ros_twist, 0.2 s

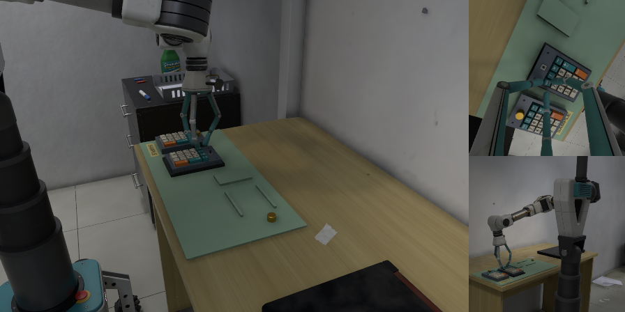R 488 -1 50, -9 -18 -98, -100 3 8, 25, tips 0 -16 199, 15 8 200, -20 11 201. Base. Camera 222 -960 528, 32 82 -47, 93 -37 -2

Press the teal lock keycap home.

twist: {linear: {x: -0.017, y: 0.007, z: 0.021}, angular: {x: 0.46, y: -0.25, z: 0.00}}
gripper: {position: 0.014}
thumb: {thumb_x: 0.000, thumb_y: 0.016, thumb_z: 0.000}
index: {index_x: -0.013, index_y: -0.008, index_z: 0.000}
middle: {middle_x: 0.013, middle_y: -0.007, middle_z: -0.002}
cmd_vel: {linear: {x: 0.000, y: 0.000}, angular: {z: 0.00}}
